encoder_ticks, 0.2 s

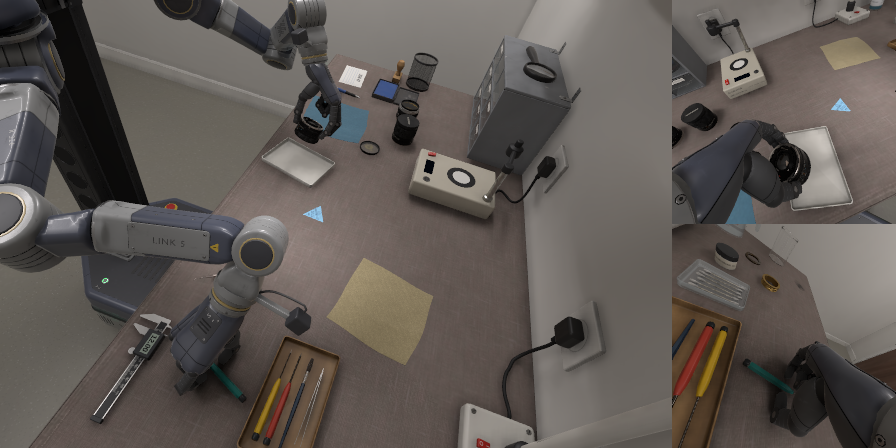R joints 45 77 -80 61 42 -113 120, 531 -451 -5, 0 0 -100, -39 -92 0, 12, tips 18 28 106, 18 66 107, 7 43 69, -10 41 61, -22 40 54. L joints 38 63 -55 105 60 -99 56, 475 107 87, -23 -35 -91, -97 1 24, 55, tips 17 -14 125, 24 -84 125, 7 -84 125, -10 -43 55, -22 -42 51. Torso joints 435. Camera 685 -605 596, -8 65 -75, 94 30 16
2562,2928,1138,2738,2529,763,3411,12,18,28,106,18,66,107,7,43,69,-10,41,61,-22,40,54,2483,2760,1426,3248,2726,917,2683,55,17,-14,125,24,-84,125,7,-84,125,-10,-43,55,-22,-42,51,435

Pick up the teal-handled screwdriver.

2562,2928,1138,2738,2529,763,3411,15,18,28,106,18,68,107,7,43,74,-10,41,63,-22,39,58,2483,2760,1427,3247,2726,917,2684,40,19,-55,112,22,-62,121,6,-62,120,-10,-44,55,-21,-42,51,435
